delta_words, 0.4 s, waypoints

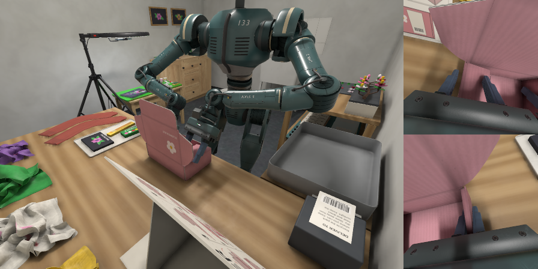R -195 427 626, -42 78 -47, -74 0 67, 9. L -48 373 497, -44 77 -46, -73 -1 68, 55. Base. Camera 450, -1 51 86, 100 2 0

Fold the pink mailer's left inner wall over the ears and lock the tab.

R left 2 down 7 near 1 tipnear 1 tipleft 1 close 2 L right 1 down 42 near 9 tipaway 0 close 1 B500500500
